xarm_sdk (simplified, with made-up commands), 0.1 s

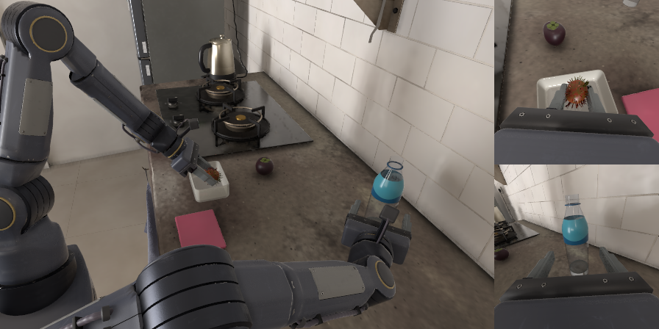R 781 -14 122, 69 71 -14, 71 -70 0, 88. L 491 329 39, 68 -18 -71, -26 -97 0, 37. Camera 348 -425 586, 26 79 -55, 95 -30 2
right.set_servo_cartesian([781.3, -13.8, 122.1, 179.7, -82.0, 45.9])
right.set_gripper_position(680)
left.set_servo_cartesian([491.0, 329.1, 38.6, 180.0, -44.9, -15.0])
left.set_gripper_position(284)

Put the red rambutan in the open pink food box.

right.set_servo_cartesian([781.2, -13.7, 122.2, 179.6, -82.0, 46.0])
left.set_servo_cartesian([490.3, 328.7, 27.0, 180.0, -44.9, -15.1])
left.set_gripper_position(267)
